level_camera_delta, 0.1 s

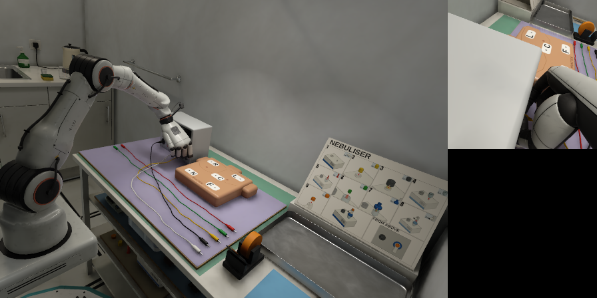R -109 577 1168, 12 94 31, 70 15 -70, 0, tips 23 52 154, 26 80 157, 9 64 89, -14 61 80, -32 59 72. Base. Camera 1424, 7 39 92, 99 -16 0

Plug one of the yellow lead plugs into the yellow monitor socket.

R499500500500500500502t500497500i500503500m500500500r500500500l501500500 B500500500
